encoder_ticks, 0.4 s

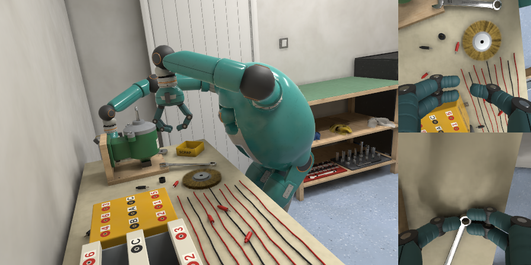R joints 120 43 -105 56 113 -73 119, 656 -167 798, 0 -1 -100, 8 -100 1, 7, tips 0 -14 128, 12 11 130, -12 10 130. L joints 115 86 -60 109 -70 105 -149, 456 280 1018, 0 0 -100, -92 38 0, 14, tips 0 16 130, 12 -15 131, -12 -15 131. Torso joints 378. Base. Camera 638 1173 1282, -27 -92 -29, -94 32 -12
3409,2539,857,2687,3332,1222,3403,7,0,-14,128,12,11,130,-12,10,130,3361,3032,1360,3289,1253,3244,354,14,0,16,130,12,-15,131,-12,-15,131,378,0,0,2048

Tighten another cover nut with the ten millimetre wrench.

3420,2546,862,2693,3333,1208,3405,0,0,-11,128,12,7,128,-12,7,128,3361,3032,1360,3289,1253,3244,354,14,0,15,129,12,-15,131,-12,-15,131,378,0,0,2048
